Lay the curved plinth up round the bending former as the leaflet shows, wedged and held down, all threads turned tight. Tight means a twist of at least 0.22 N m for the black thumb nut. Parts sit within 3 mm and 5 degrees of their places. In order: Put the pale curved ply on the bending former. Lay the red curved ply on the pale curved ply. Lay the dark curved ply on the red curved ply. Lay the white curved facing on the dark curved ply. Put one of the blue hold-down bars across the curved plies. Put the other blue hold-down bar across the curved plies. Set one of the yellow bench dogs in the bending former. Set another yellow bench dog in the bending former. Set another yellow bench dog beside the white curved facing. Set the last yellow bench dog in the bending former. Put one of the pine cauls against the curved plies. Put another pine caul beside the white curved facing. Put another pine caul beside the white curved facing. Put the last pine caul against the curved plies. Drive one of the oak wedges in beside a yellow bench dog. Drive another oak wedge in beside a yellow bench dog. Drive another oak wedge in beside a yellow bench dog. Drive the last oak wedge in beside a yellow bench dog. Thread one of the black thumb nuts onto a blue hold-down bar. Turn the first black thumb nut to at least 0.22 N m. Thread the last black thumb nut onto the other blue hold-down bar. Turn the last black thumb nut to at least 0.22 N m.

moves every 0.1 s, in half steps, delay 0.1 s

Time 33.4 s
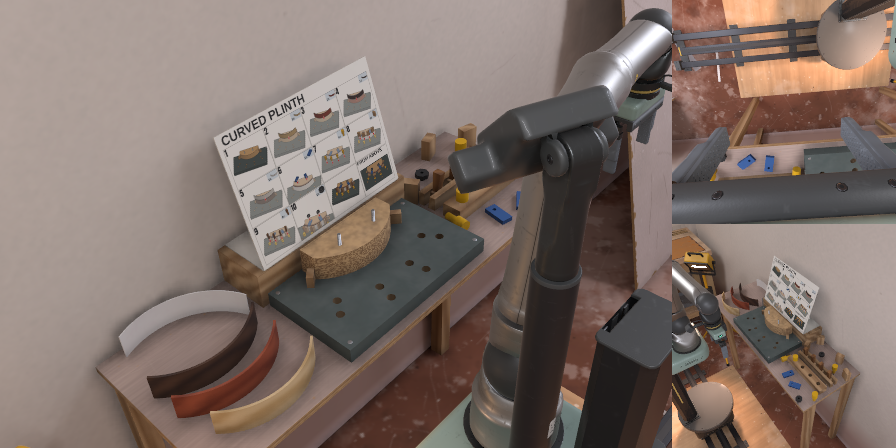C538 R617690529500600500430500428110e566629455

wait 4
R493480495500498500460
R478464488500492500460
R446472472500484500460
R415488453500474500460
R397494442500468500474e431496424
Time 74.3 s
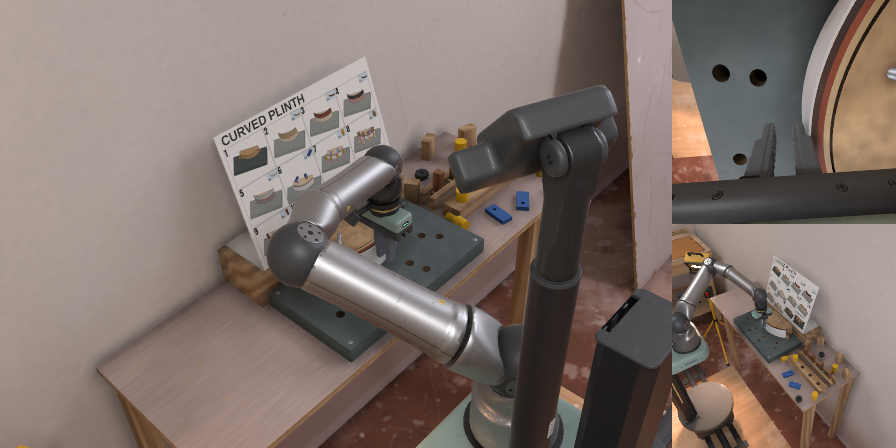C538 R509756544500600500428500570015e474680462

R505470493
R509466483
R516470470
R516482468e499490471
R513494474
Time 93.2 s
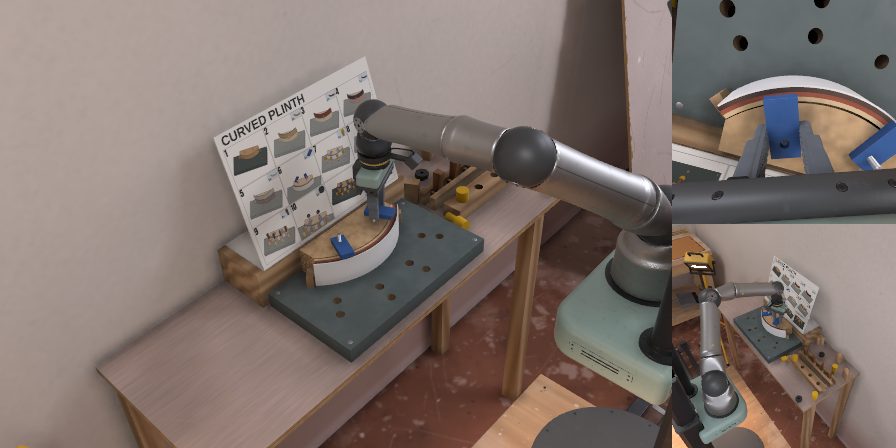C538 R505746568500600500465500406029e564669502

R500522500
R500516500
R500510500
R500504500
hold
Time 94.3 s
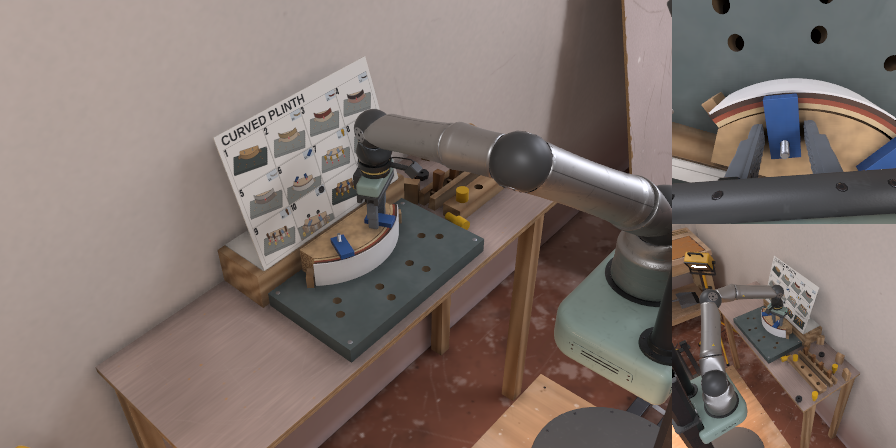C538 R505750568500600500465500406039e563670502

R502462500
R511446516500502500500
R528442546500504500500
R547454576500506500500
R560476593500506500500
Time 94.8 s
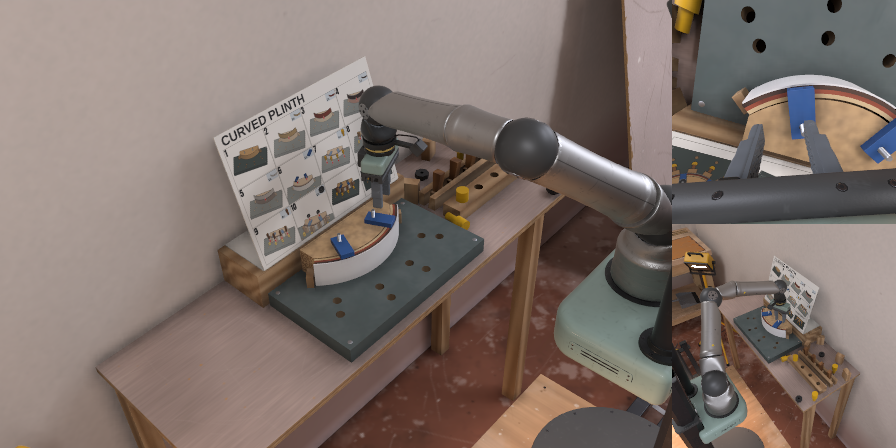C538 R511737577499600500463500407039e566665507

R564492604500508500500
R565496606500508500500
R567500606500508500500
R567506606500508498500
R565514606500508498500
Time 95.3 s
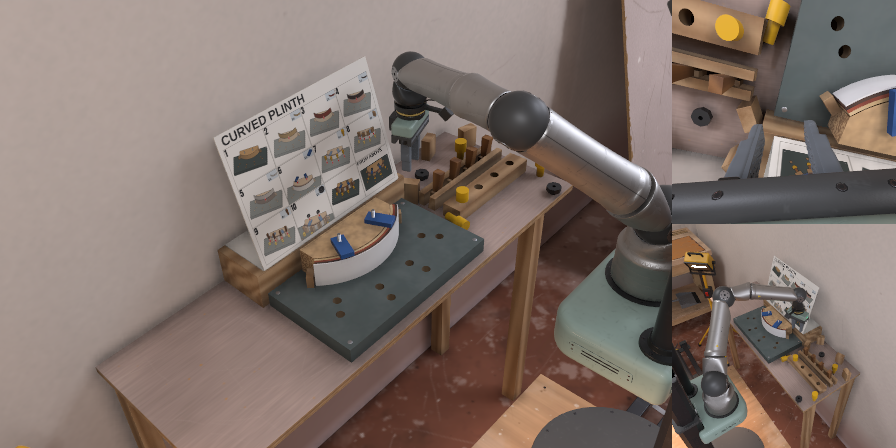C538 R529737606500600500456500410039e565663525

R566520604500508500500
R566526604500508500500
R564534602502508500500
R562540601502508500500
R563542599500508500500
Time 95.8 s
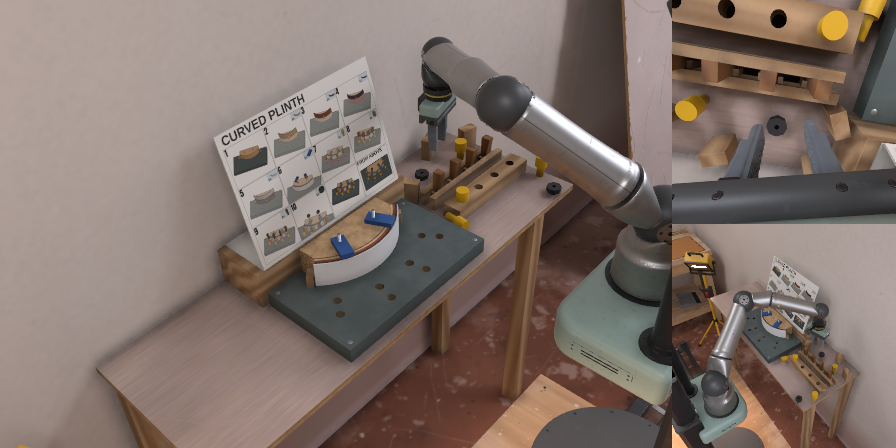C538 R547745635500600500449500414039e564669547

R559542595500508500500
R557538588502506500500
R545532574502506500500
R533524553
R519514528
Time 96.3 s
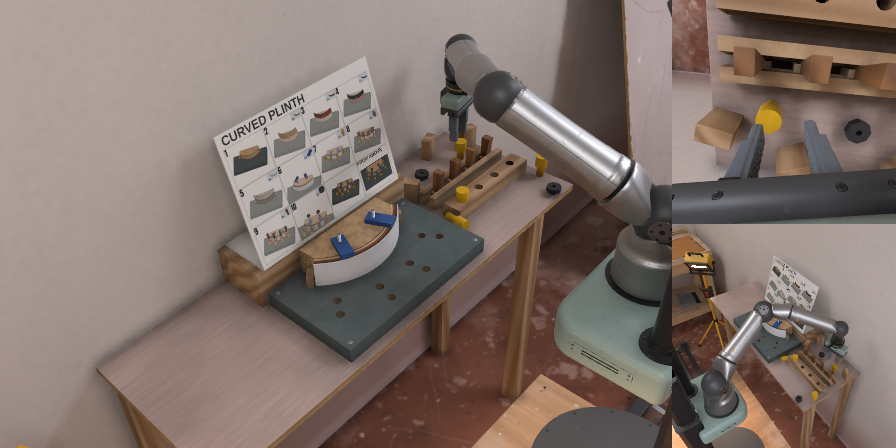C538 R561754656500600499444500417039e566678568

R508504512
hold
hold
hold
hold
R500516500
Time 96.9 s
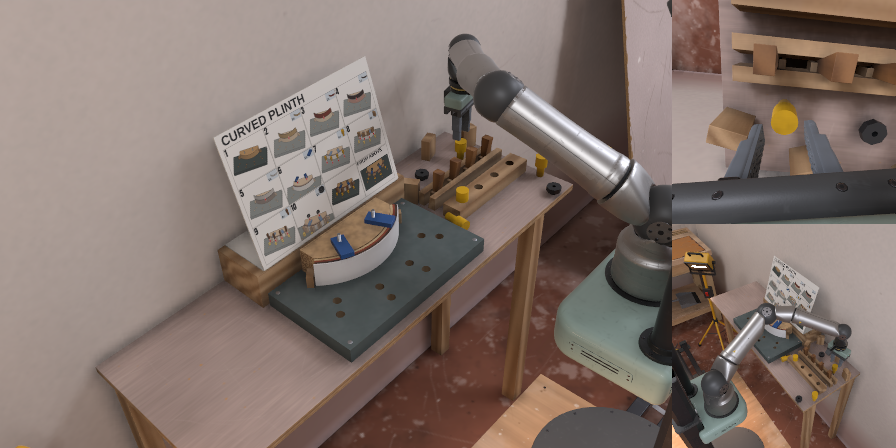C538 R562755658500600500444500417039e567678569

R500532498
R500540500
R500540500
R500532500
R500520500
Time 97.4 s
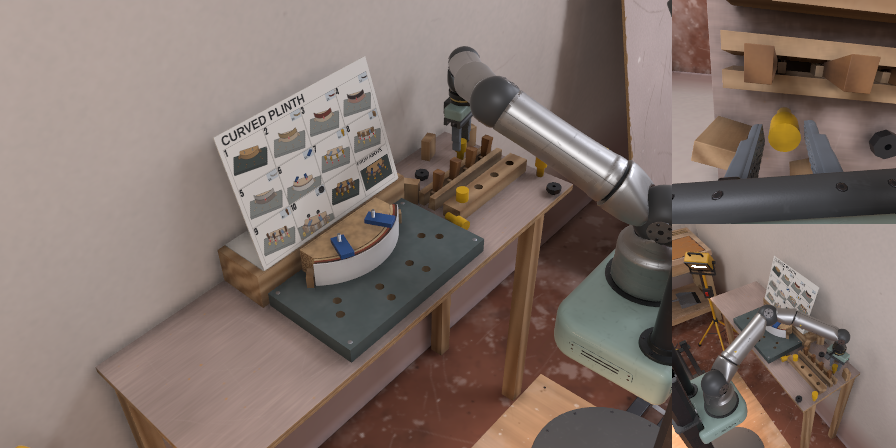C538 R562764658500600500444500417039e565682570

R500508500
hold
hold
hold
R500500500500500500461
hold
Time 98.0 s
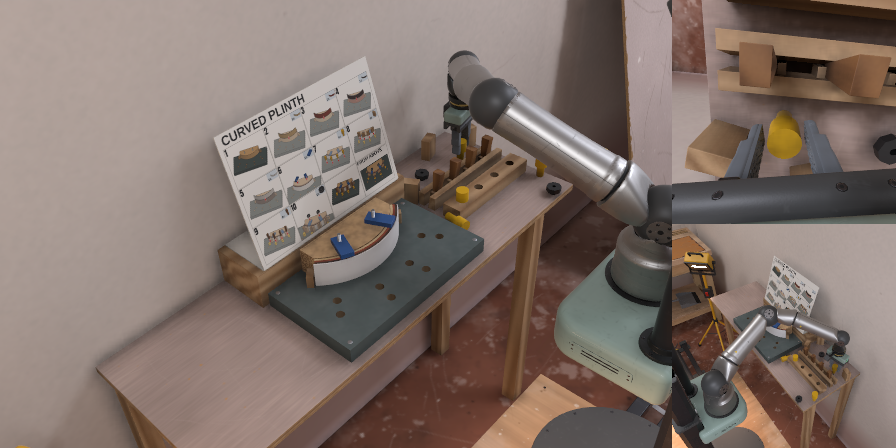C538 R562766658500600500444500417029e565683570

hold
hold
R500486500
R500464500
R499434496
R498406491
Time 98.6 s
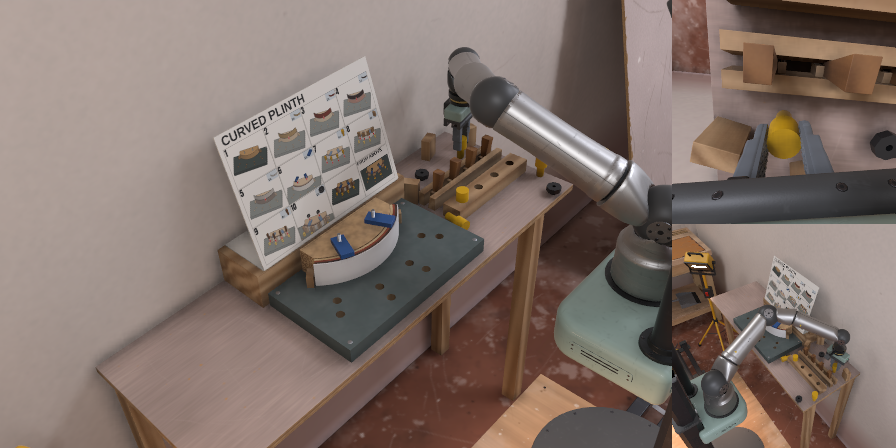C538 R562762658500600500444500417028e565681570

R490406466
R479428429498502500500
R468456398498504498500
R465480385500504498500
R463494381500504500500
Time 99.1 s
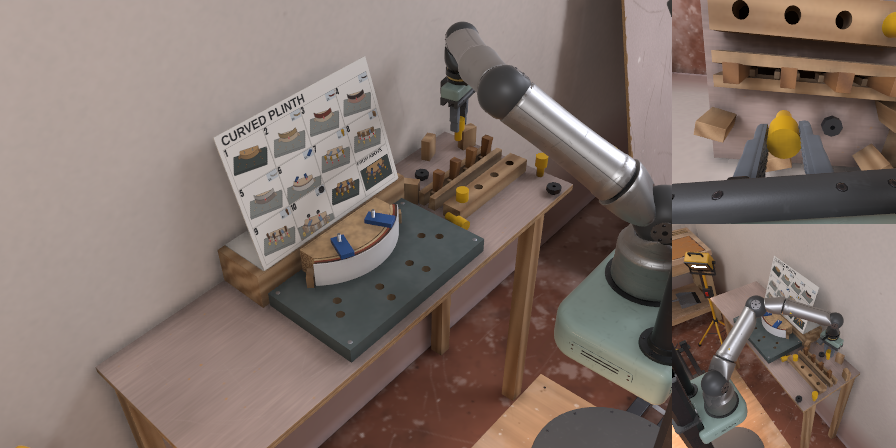C538 R556741640500600500443500418028e566666548

R464498379498506500500
R463498381498506500500
R459500380
R457502382500504498500
R455506384500506498500
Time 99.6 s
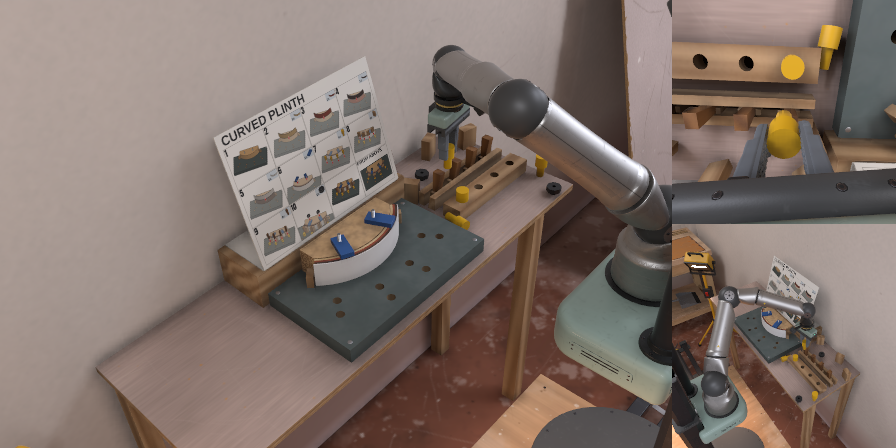C538 R546741607500600500439500420028e568660519

R452508387498506500500
R448512388498504500500
R446514388498504500500
R443518390500504500500
R441522393500504500500
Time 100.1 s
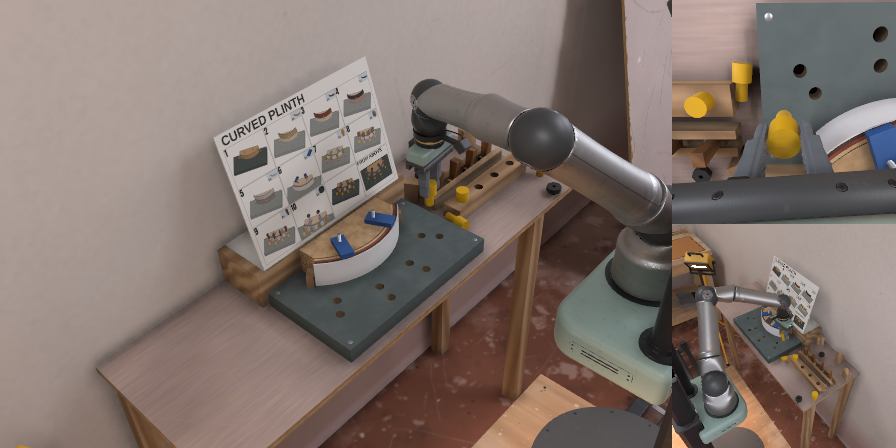C538 R533743579500600500436500423028e571661501

R436524394500506502500e506530436
R436524396498506502500
R436528396498504500500
R437528403500504500500
R442526410500504502500
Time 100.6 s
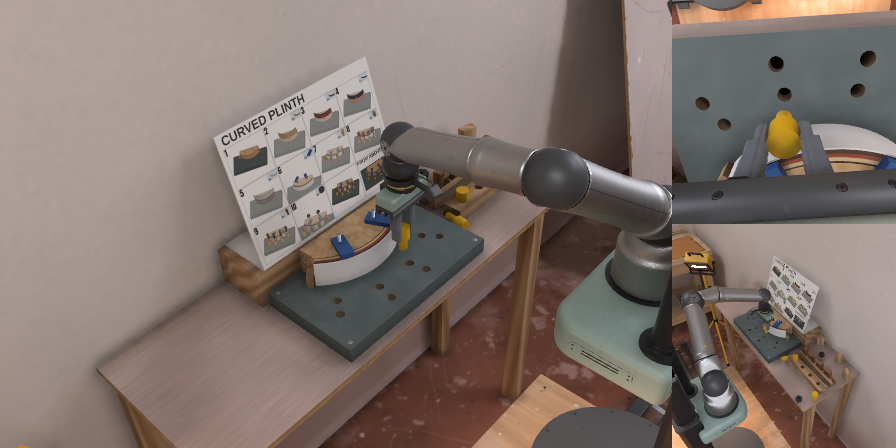C538 R514751547501600500432500427028e573671481

R453520424
R465514447500502500500
R479508470500502500500
R492504488
hold
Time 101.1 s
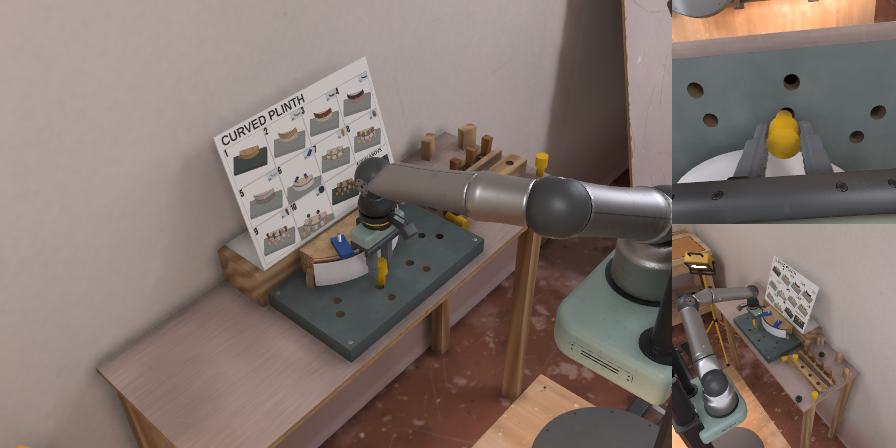C538 R504755532500600500430500428028e573675477

hold
R500504500
R500508500
R500512502
R500516502
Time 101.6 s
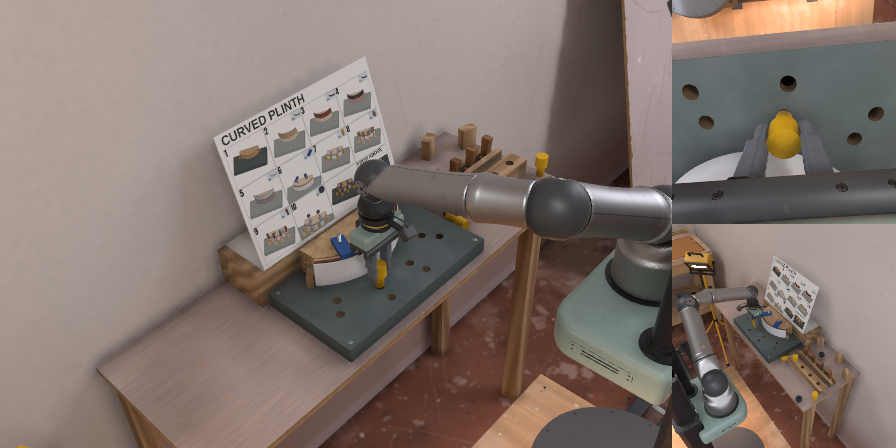C538 R504756532500600500430500428028e573676477

R500522500
R500528500
R500528500
R500522500
R500514500
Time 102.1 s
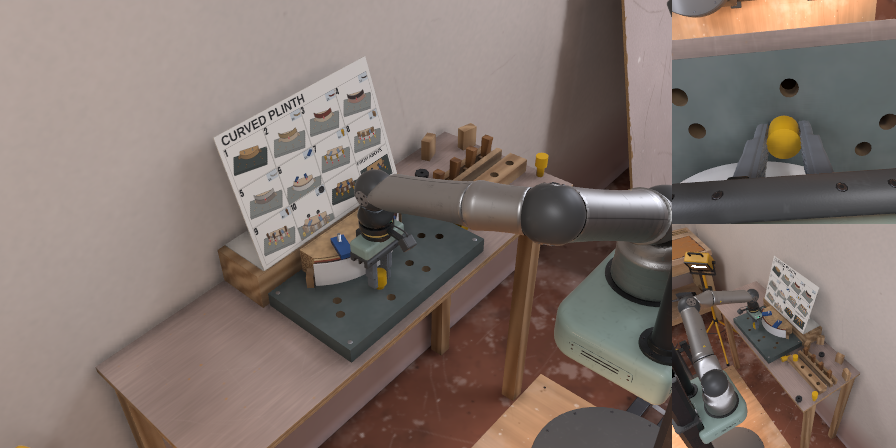C538 R504763532500600500430500428028e571679476

R500510498
hold
hold
hold
hold
R500502500500500500510
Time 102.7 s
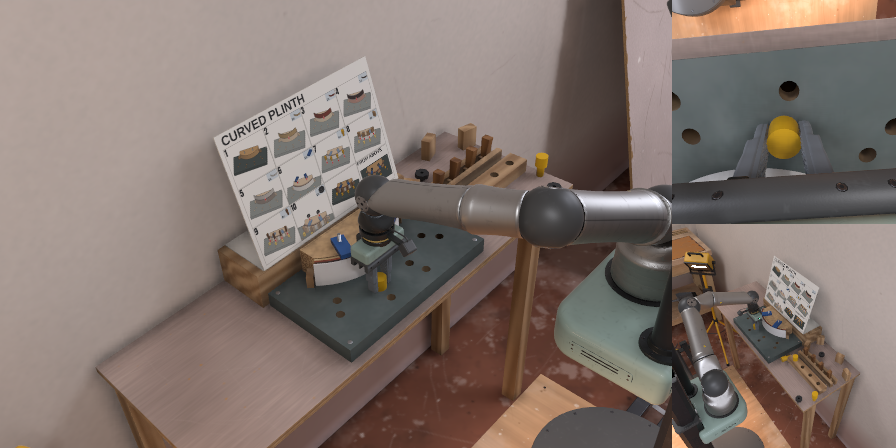C538 R504764532500600500430500428028e571679476

hold
R500500500
hold
R500486500
R500462500
R509436508
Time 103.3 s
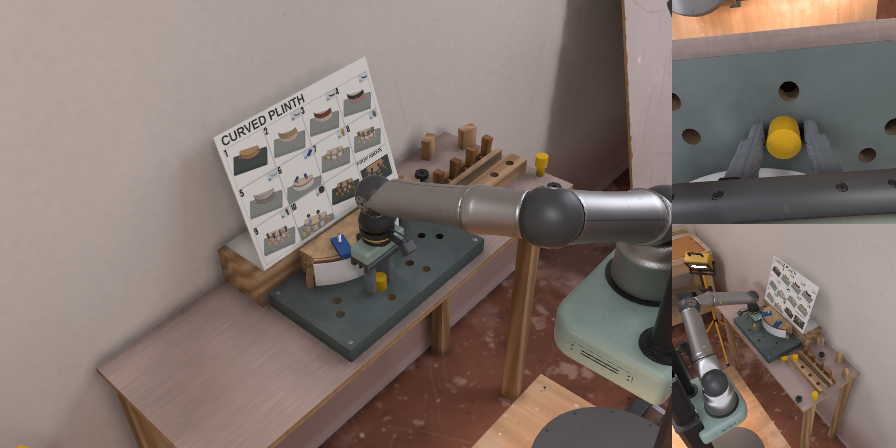C538 R504762532500600500430500428038e572678476

R524418525
R546428547e524456513
R570460570e521460516
R584486583e516464523
R589494588e511466530
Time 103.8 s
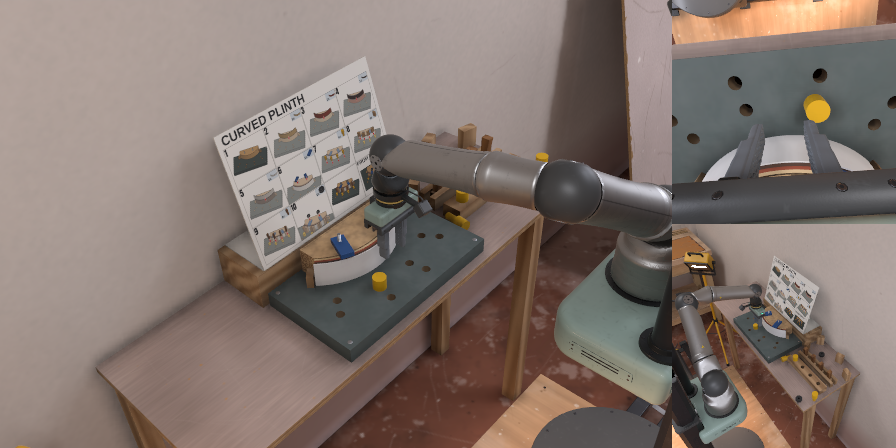C538 R516747544499600500430500428038e578666481

R589494590e505466536
R589496588e502468541
R589498588e500472545
R591500590e497474550
R591502590e495476558
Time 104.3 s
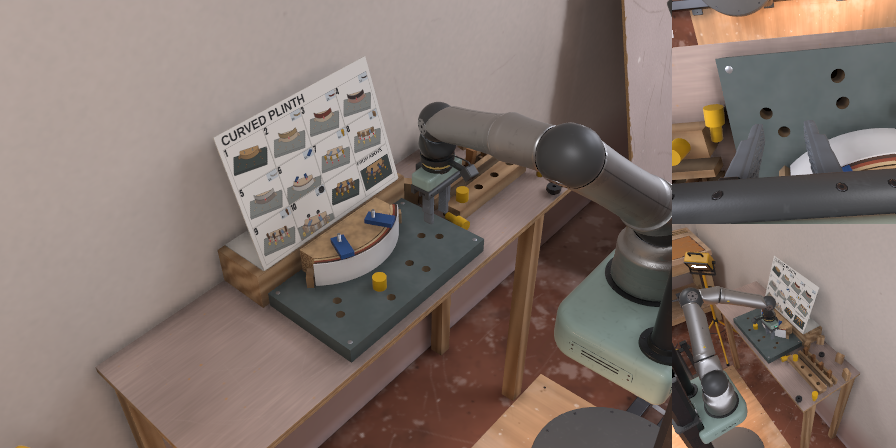C538 R541745568499600500430499428038e578657493

R589504588e494478564
R589504588e493482570
R589506588e492484576
R589510588e491488582
R587512588e492492588
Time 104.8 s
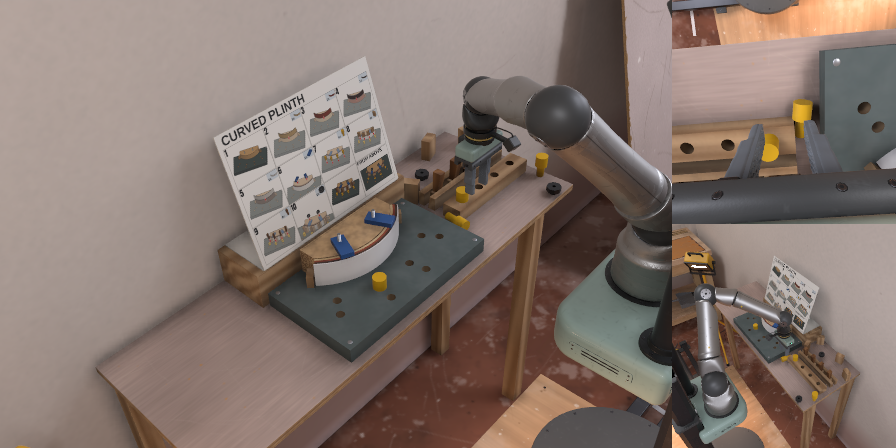C538 R566747593500600500430499428038e577652513

R587514588e494496595
R589516588e498500597
R589516588e500506600
R589516588
R586516585
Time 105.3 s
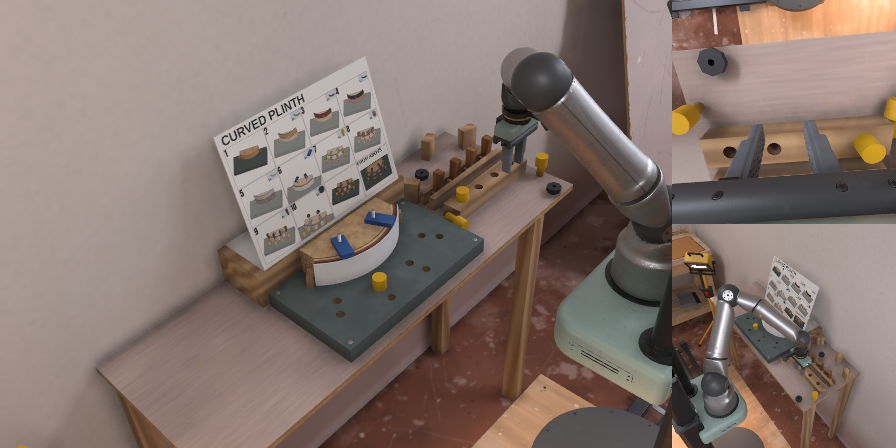C538 R591751617500600500430500428038e577652541

R579516578
R565514565
R546510547
R527504528
R510502510
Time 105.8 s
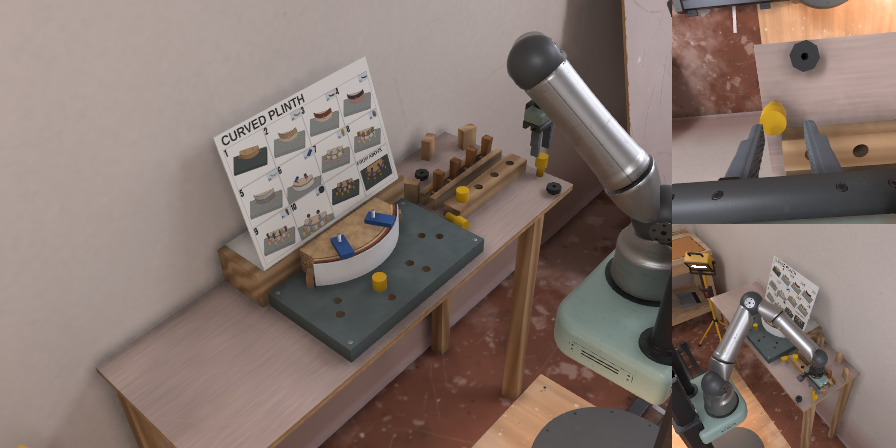C538 R609755635500600500430500428038e580656560

hold
hold
hold
R500514500
R500532500
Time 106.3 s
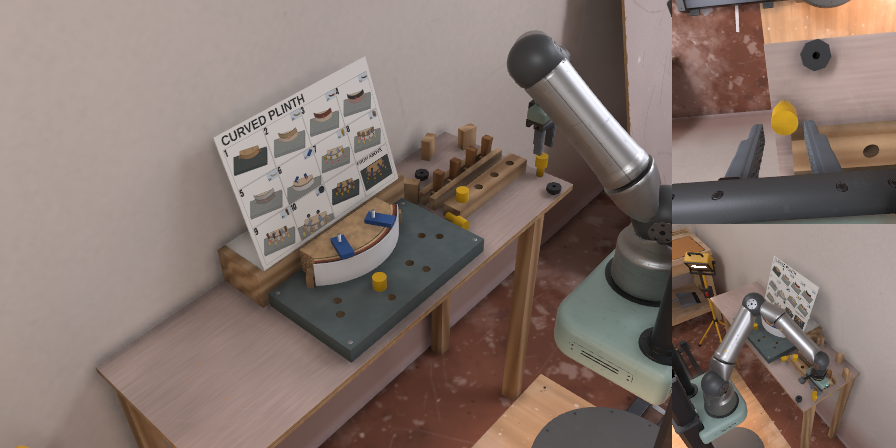C538 R609755635500600500430500428038e579657560

R500540500
R498540500
R500532498
R500520498
R500508500
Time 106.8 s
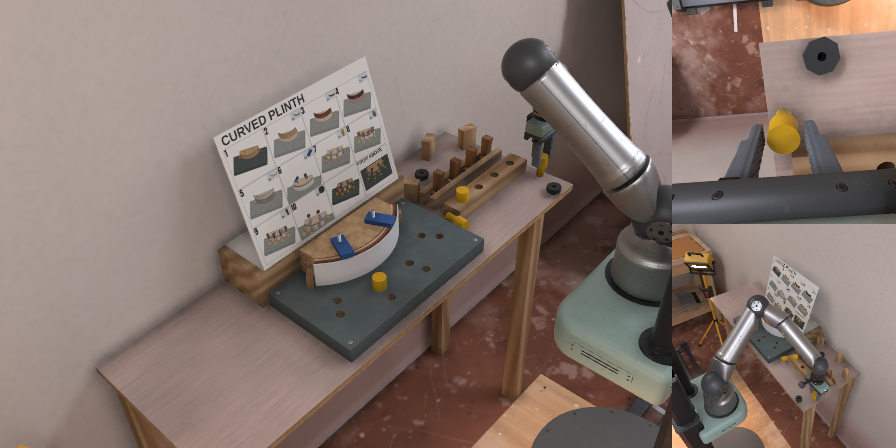C538 R609764635500600500430500428038e578660564

hold
hold
hold
R500500500500500500462
hold
hold
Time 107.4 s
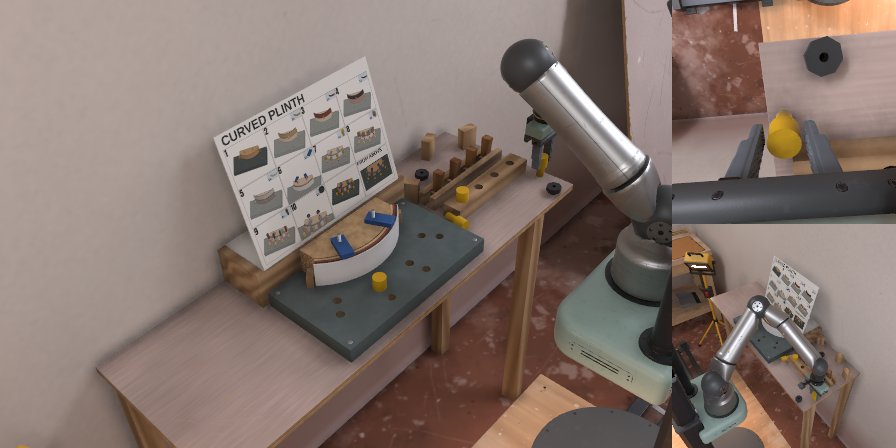C538 R609766635500600500430500428029e578660564

hold
R497488495
R492470490
R473462472
R447468447
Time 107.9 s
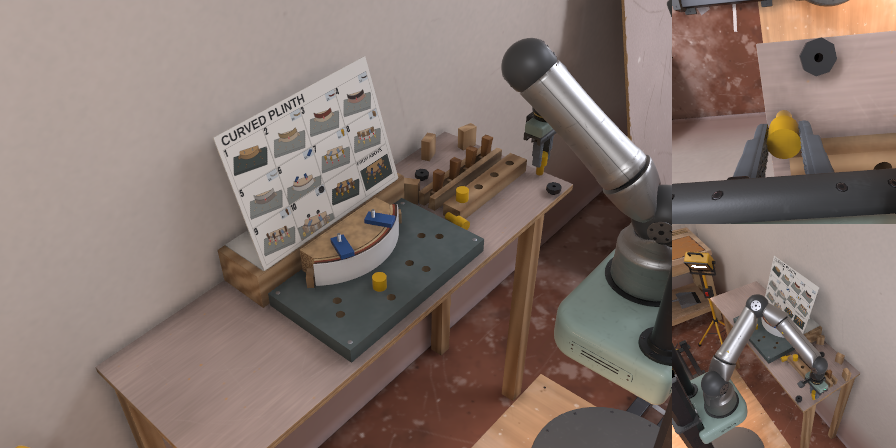C538 R608761634500600500430500429028e578657559

R426476427
R418478419
R414478417
R414480417
R414482417e496498404
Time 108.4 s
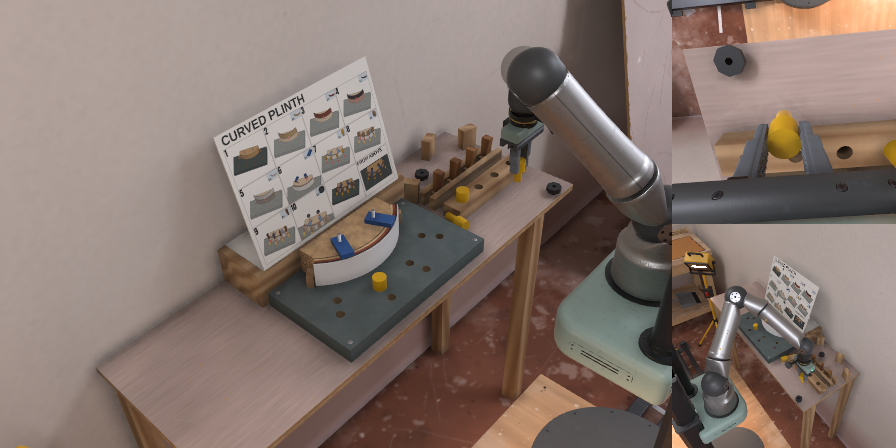C538 R586754613500600501430500428028e576652531

R414486417e499504406
R414488415e503504411
R414490415e505508418
R412494414e507512422
R412498414e505516428
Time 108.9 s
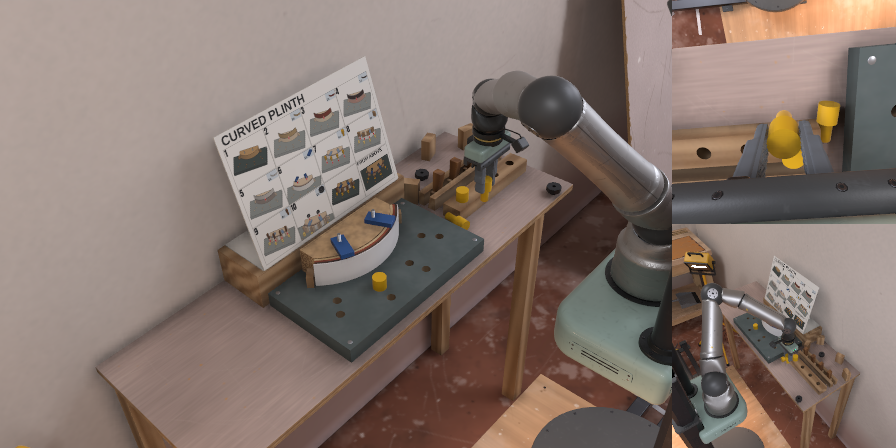C538 R562751590500600500430500429028e576654507

R414500415e504518434
R414504415e503522440
R414504417e502526445
R412506416
R416508417
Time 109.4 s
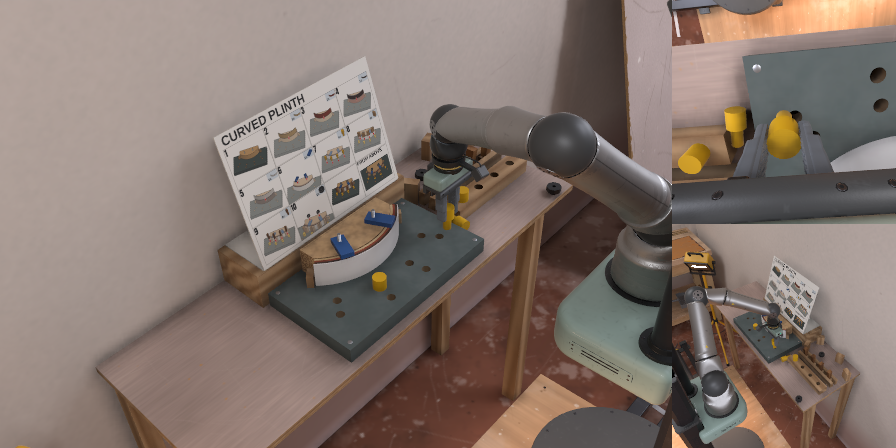C538 R538751566500600500430501429028e577661490

R425510425
R438512439
R455512457
R474510475
hold
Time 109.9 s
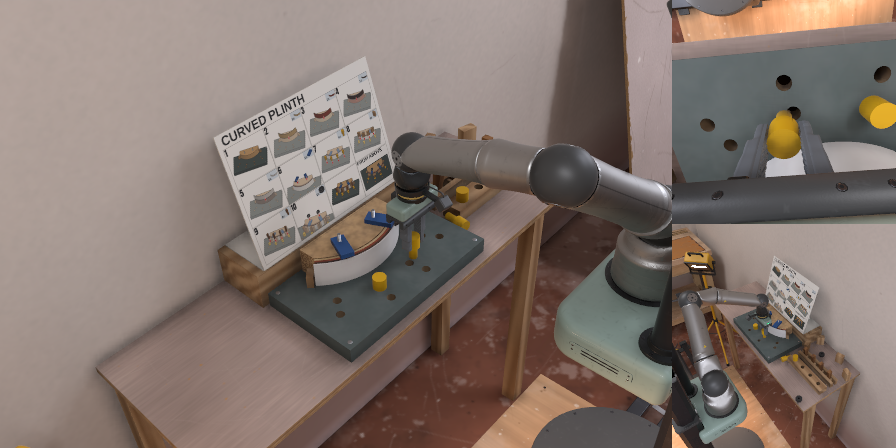C538 R521754549500600500430500428028e576667483

hold
hold
R500504502
R500510502
R500514500
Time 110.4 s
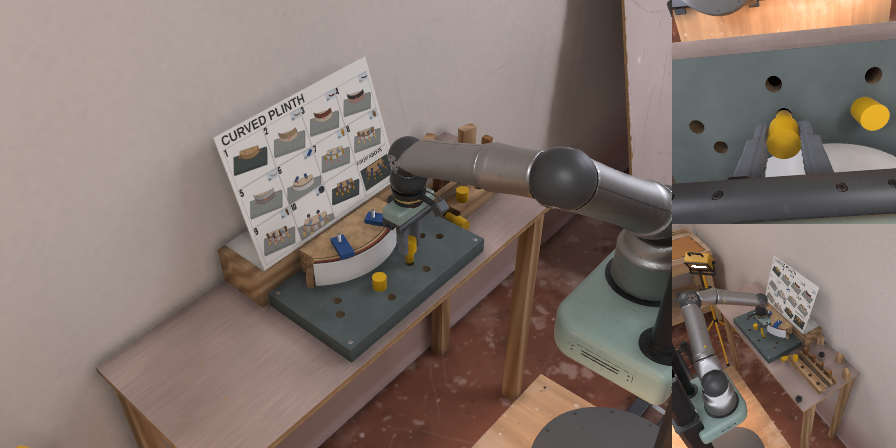C538 R521755549500600500430500428028e575667483

R500516500
R500522500
R500528500
R500526500
R500522500
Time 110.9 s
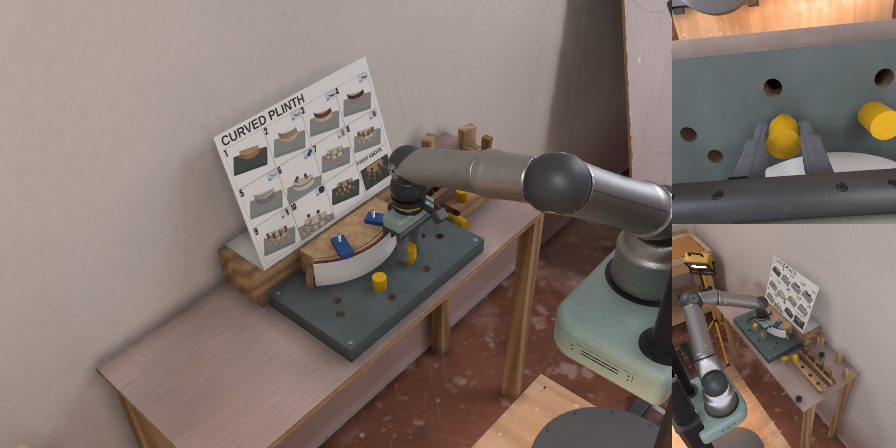C538 R521761549500600500430500428028e573669483

R500514500
R500508500
R500504500
R500502500
hold
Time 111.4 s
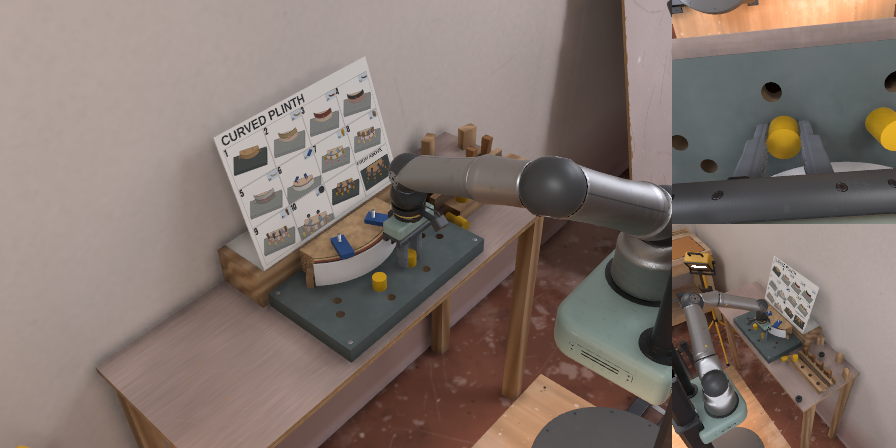C538 R521764549500600500430500428028e572670483

hold
R500502500500500500510
hold
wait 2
R500486500
R500460500
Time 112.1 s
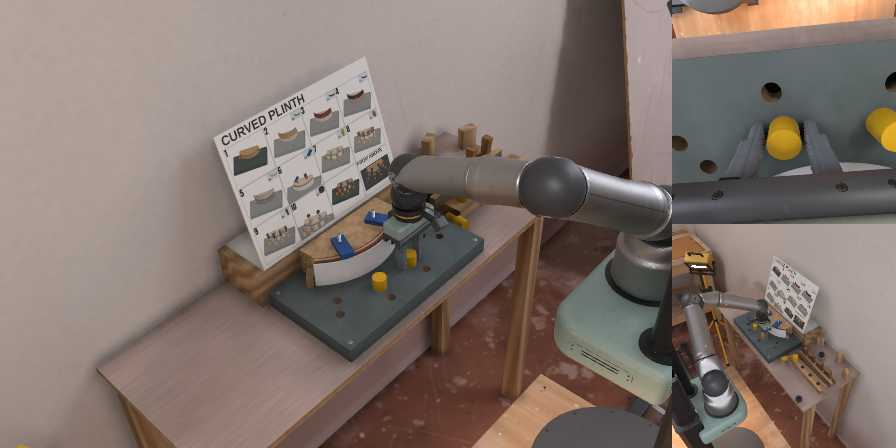C538 R521764549500600500430500428038e573670483

R508434510
R519416528
R534426555e516464525
R553456585e500472541
R566484604
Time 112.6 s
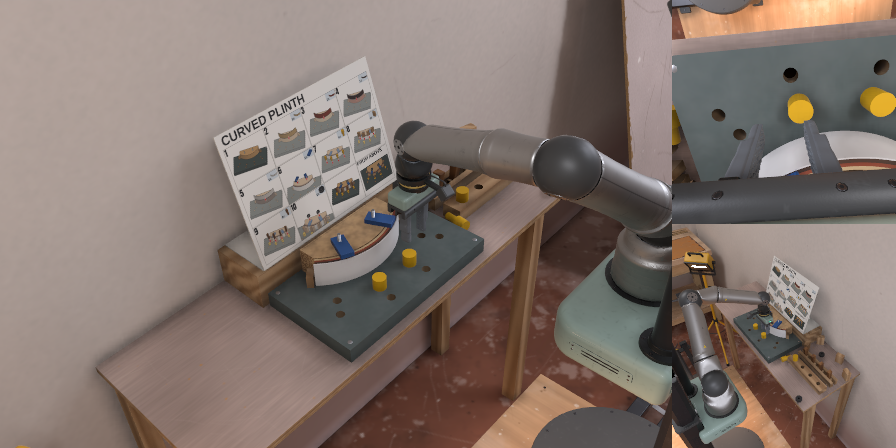C538 R527747558500600500430500428038e577661489

R571498609
R569510607
R568520604
R564524602
R562528593500500500500
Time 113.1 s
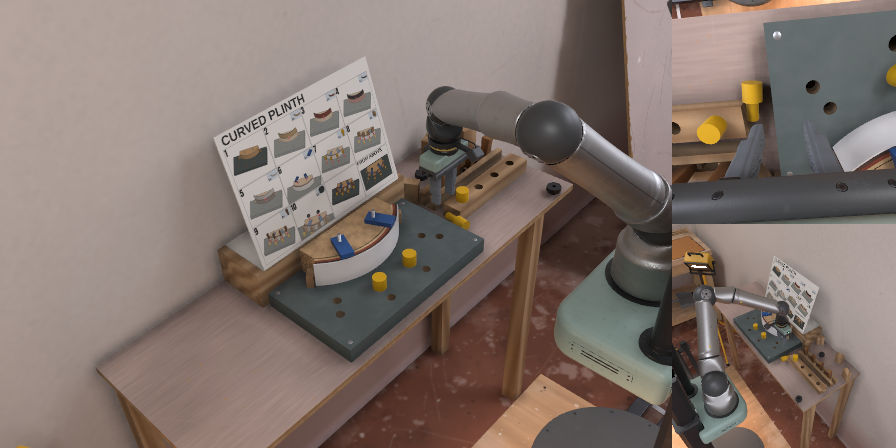C538 R546748587500600500430500428038e572657510

R551526577
R534518555e483512546
R520510532
hold
hold
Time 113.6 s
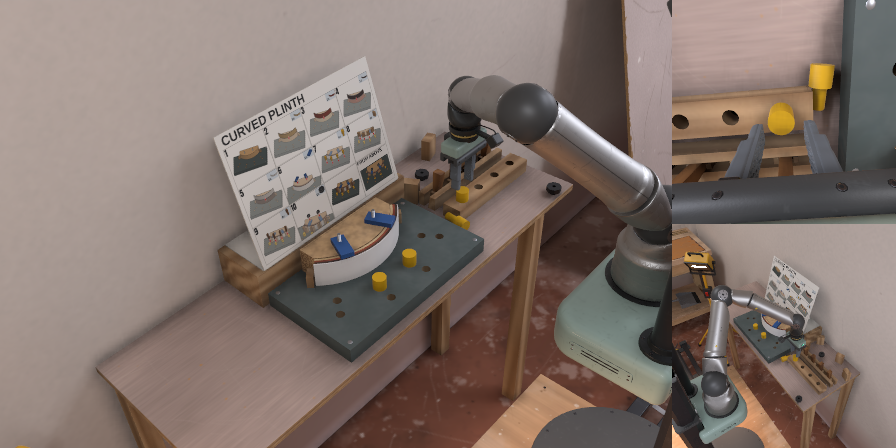C538 R556754603500600500430499428038e568659521

R500500500
hold
R500508500
R498524498
R498536500
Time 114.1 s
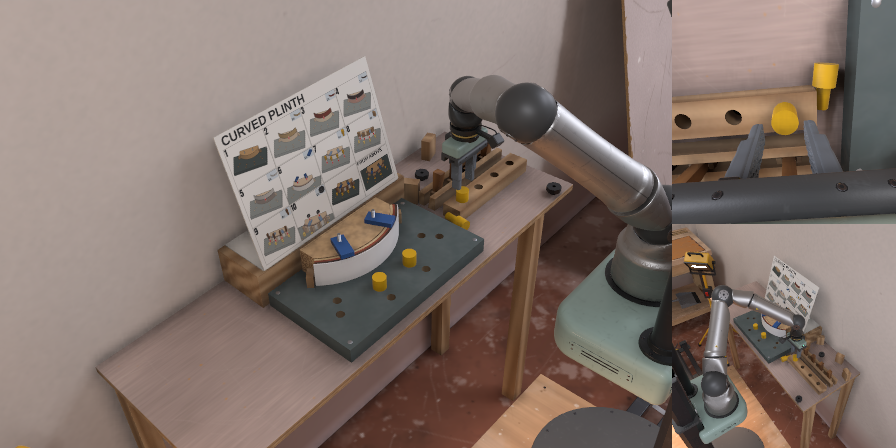C538 R556755603500600500430500428038e568660521

R500540500
R500536500
R500526500
R500514500
hold
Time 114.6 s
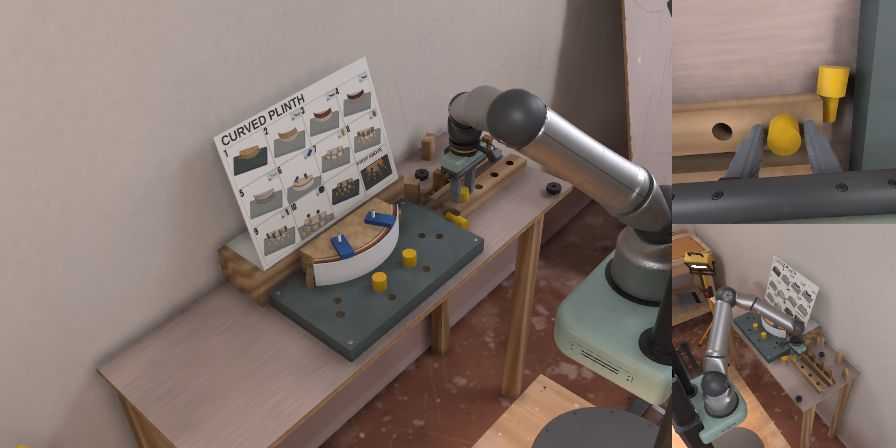C538 R556764603500600500430500428038e565663523

hold
hold
hold
R500500500500500500462
hold
hold
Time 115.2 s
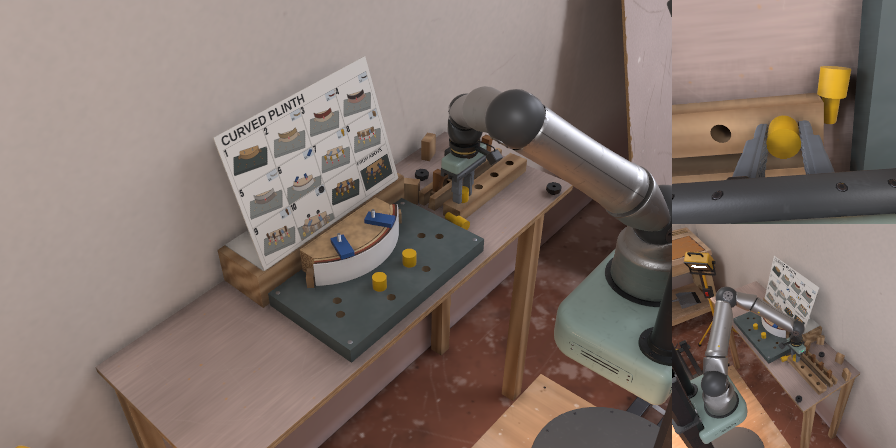C538 R556764603500600500430500428028e565663523

hold
R500498500
R500486500
R500470500
R500452500
R498442500
R495442493
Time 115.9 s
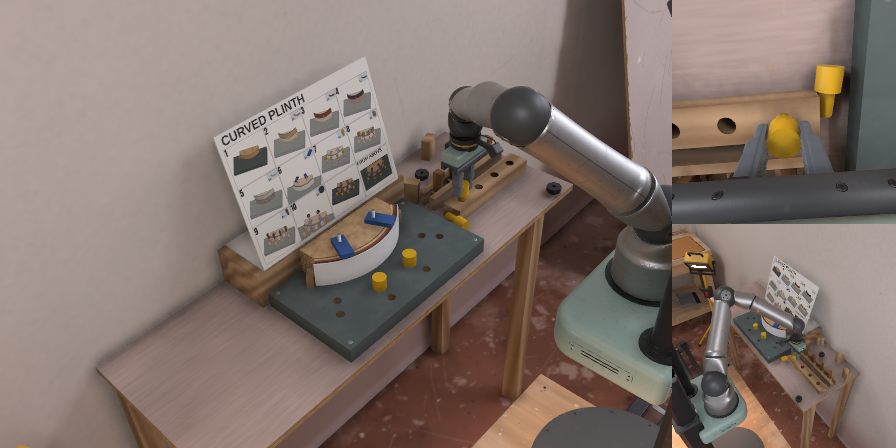C538 R556756603500600500430500428028e568659521

R488452479
R469470449
R448486417
R439494401
R436494396e515510419
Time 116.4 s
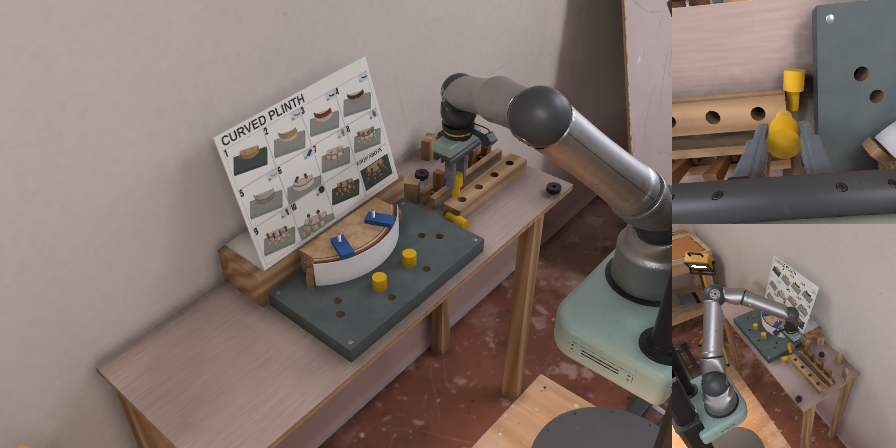C538 R547747589500600500430500428028e573657506

R432494398
R428494399
R425496402
R420498406
R415498411
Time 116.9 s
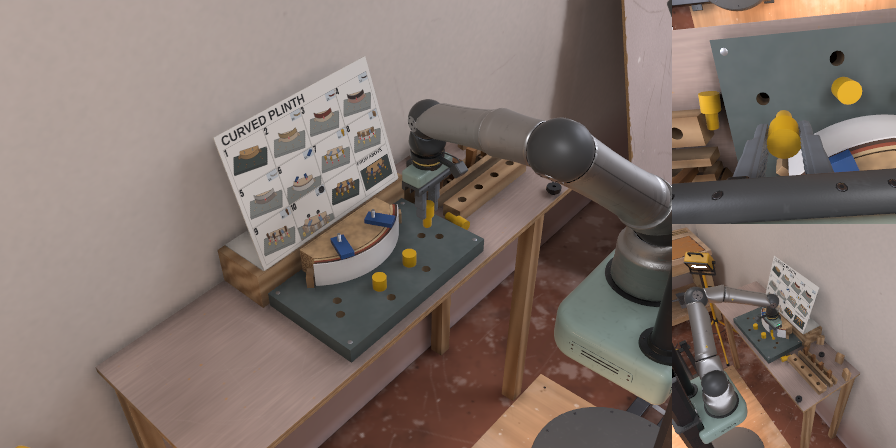C538 R528746562500600500430500428028e576662489

R410500414
R405504419
R402506425
R402506427
R404508429
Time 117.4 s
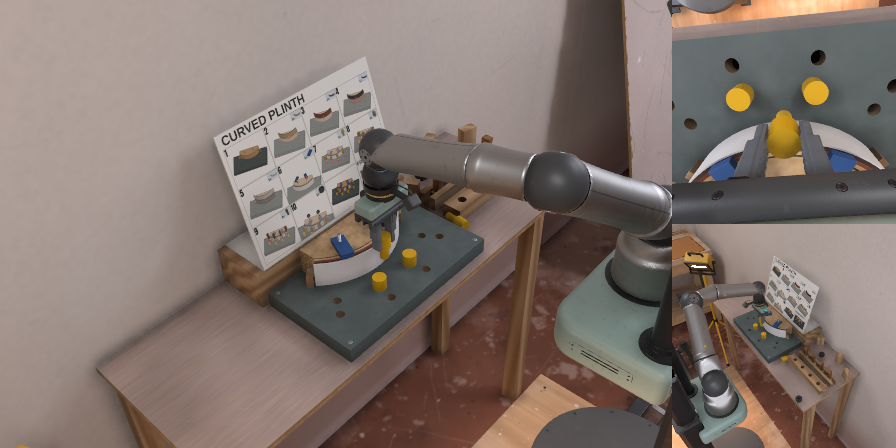C538 R502746539501600500430501428028e571672484

R413520435
R425532443
R449536460
R472532478
R489518492
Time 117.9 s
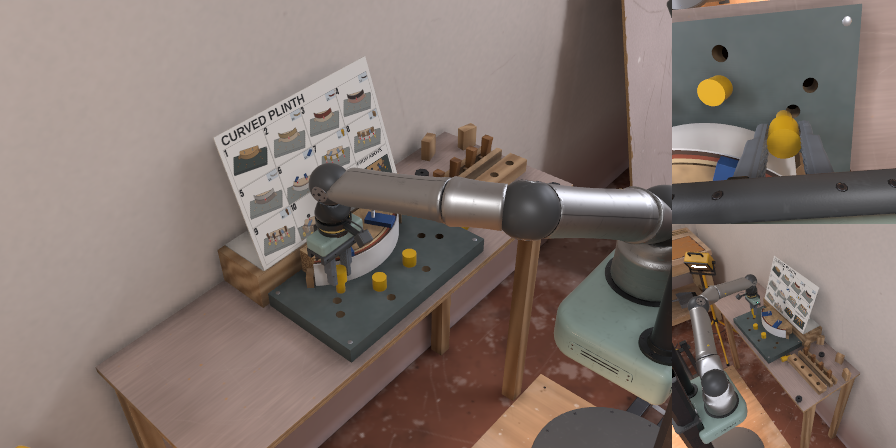C538 R483753524500600500430500428028e563684484

hold
hold
R500500500
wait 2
R498500500
hold
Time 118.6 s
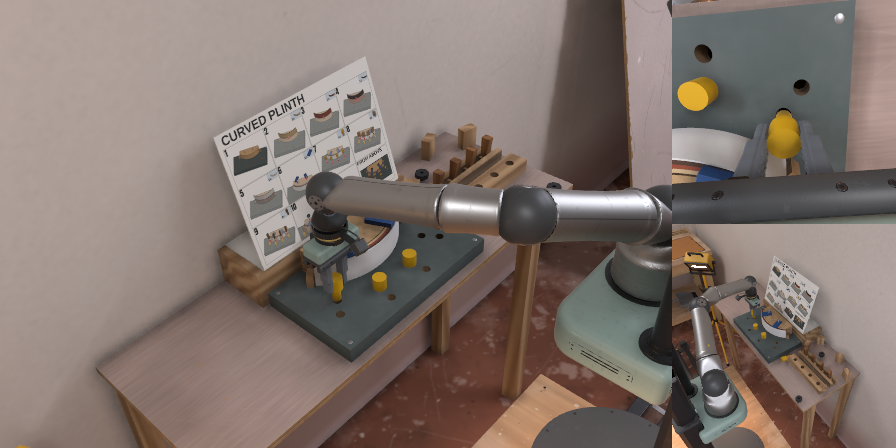C538 R482755523500600500430500428028e563684484

hold
hold
R500504500
R502510500
R502514500
R500516500
